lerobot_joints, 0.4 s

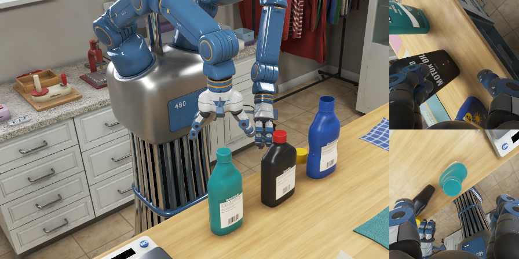R joints -8 57 -21 54 -3 70 131, 627 -213 1206, 0 0 -100, -69 -73 0, 115, tips 0 -72 116, 15 71 117, -15 70 117. L joints 4 58 4 109 -24 -13 -23, 523 30 1028, 42 -44 -79, -62 50 -60, 69, tips 0 46 116, 15 -44 117, -15 -45 117. Torso joints 408. Camera 1395 -824 1765, -72 49 -49, 60 80 -7
{"right_j1.pos": -8.4, "right_j2.pos": 57.0, "right_j3.pos": -20.9, "right_j4.pos": 53.9, "right_j5.pos": -3.0, "right_j6.pos": 69.8, "right_j7.pos": 131.2, "right_grip.pos": 100, "right_thumb_x.pos": 0.0, "right_thumb_y.pos": -71.6, "right_thumb_z.pos": 115.7, "right_index_x.pos": 15.3, "right_index_y.pos": 70.6, "right_index_z.pos": 117.2, "right_middle_x.pos": -14.9, "right_middle_y.pos": 69.7, "right_middle_z.pos": 117.3, "left_j1.pos": 4.0, "left_j2.pos": 58.5, "left_j3.pos": 4.5, "left_j4.pos": 109.5, "left_j5.pos": -24.1, "left_j6.pos": -13.5, "left_j7.pos": -22.8, "left_grip.pos": 60, "left_thumb_x.pos": 0.0, "left_thumb_y.pos": 46.4, "left_thumb_z.pos": 116.2, "left_index_x.pos": 15.5, "left_index_y.pos": -44.3, "left_index_z.pos": 117.4, "left_middle_x.pos": -14.9, "left_middle_y.pos": -45.2, "left_middle_z.pos": 117.3, "t1.pos": 408.2}

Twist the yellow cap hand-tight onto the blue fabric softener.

{"right_j1.pos": -8.4, "right_j2.pos": 57.1, "right_j3.pos": -20.9, "right_j4.pos": 53.7, "right_j5.pos": -3.0, "right_j6.pos": 69.9, "right_j7.pos": 131.2, "right_grip.pos": 100, "right_thumb_x.pos": 0.0, "right_thumb_y.pos": -71.8, "right_thumb_z.pos": 115.8, "right_index_x.pos": 15.3, "right_index_y.pos": 70.9, "right_index_z.pos": 117.0, "right_middle_x.pos": -14.9, "right_middle_y.pos": 69.3, "right_middle_z.pos": 117.9, "left_j1.pos": 7.7, "left_j2.pos": 55.3, "left_j3.pos": 5.4, "left_j4.pos": 97.2, "left_j5.pos": -39.6, "left_j6.pos": 24.6, "left_j7.pos": -46.2, "left_grip.pos": 62, "left_thumb_x.pos": 0.0, "left_thumb_y.pos": 47.6, "left_thumb_z.pos": 116.3, "left_index_x.pos": 15.5, "left_index_y.pos": -46.6, "left_index_z.pos": 117.6, "left_middle_x.pos": -14.9, "left_middle_y.pos": -46.7, "left_middle_z.pos": 117.4, "t1.pos": 408.3}
